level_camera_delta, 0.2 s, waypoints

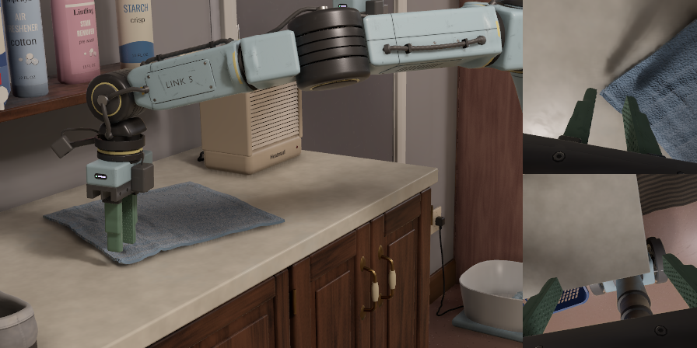R 178 238 1661, 0 100 0, 59 0 80, 110. L -215 415 1180, -6 100 -1, 32 3 95, 30. Camera 1294, -1 27 96, 100 4 0

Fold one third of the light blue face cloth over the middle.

R500500500 L496497504501518500500
